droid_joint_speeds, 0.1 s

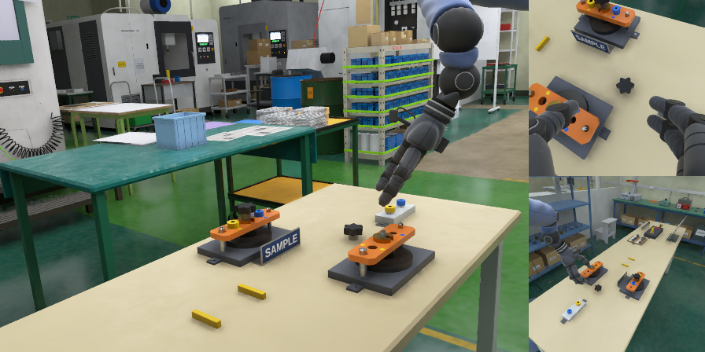R joints 112 51 -124 142 -69 -36 -79, 619 -269 118, 53 -3 -85, -24 -97 -12, 102, tips 0 -68 177, 15 57 178, -15 58 178. Torso joints 681. Base. Camera 833 729 417, 5 -97 -25, -100 -3 -6

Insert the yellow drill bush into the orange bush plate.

[0.08, 0.48, 0.02, -0.19, -0.06, 0.62, -1.11, 0.45, 0.000, 0.033, 0.000, 0.000, -0.035, 0.000, 0.000, -0.030, 0.000, 0.009, 0.000, 0.000, 0.00]
